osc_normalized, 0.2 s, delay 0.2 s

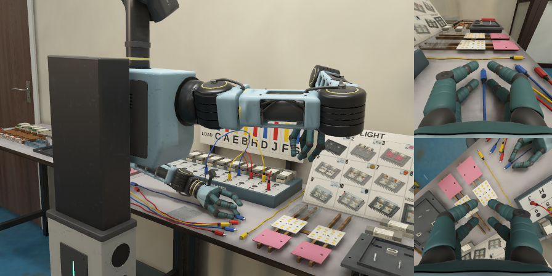R 361 -350 233, -17 13 -98, 57 82 0, 16, tips 19 -16 131, 19 16 131, -19 16 131, -19 -16 131. L 315 -160 26, -1 -97 -22, -100 1 0, 14, tips 19 15 131, 19 -15 131, -19 -15 131, -19 16 131. Base. Camera -658 -723 504, 80 56 -22, 58 -82 3

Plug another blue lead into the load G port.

[0.000, 0.000, 0.000, 0.000, 0.000, 0.000, 0.72, 0.000, 0.000, 0.000, 0.000, 0.000, 0.000, 0.000, 0.000, 0.000, 0.000, 0.000, 0.000, 0.000, 0.000, 0.000, 0.000, 0.000, 0.000, 1.00, 0.000, -0.023, 0.000, 0.000, 0.027, 0.000, 0.000, 0.021, -0.001, 0.000, -0.011, 0.002, 0.000, 0.000, 0.000]
